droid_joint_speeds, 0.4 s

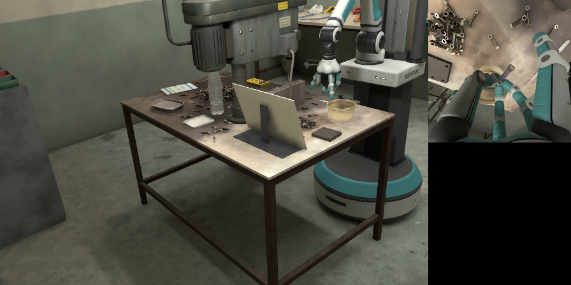R joints -8 9 120 0 51 -147, 490 61 126, 0 -1 -100, -91 42 0, 7, tips 0 -11 146, 90 -29 145, 7 9 146, -7 9 145, -89 -29 145. Torso joints 514. Base. Camera 1956 1125 728, -54 -73 -42, -77 63 -9

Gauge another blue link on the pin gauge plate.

[-0.24, 0.58, -0.72, 0.01, 0.14, 0.06, 1.00, 0.000, 0.000, 0.000, 0.000, 0.000, 0.000, 0.000, 0.000, 0.000, 0.000, 0.000, 0.000, 0.000, 0.000, 0.000, 0.000, 0.000, 0.000, 0.000]
